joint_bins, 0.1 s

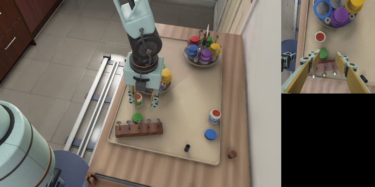R joints 62 32 132 2 15 -65, 298 -488 929, 1 0 -100, 3 -100 0, 57. Torso joints 156. Camera -180 -590 1684, 57 13 -81, 23 -97 0

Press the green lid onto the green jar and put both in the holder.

128 129 132 128 123 126 83 128
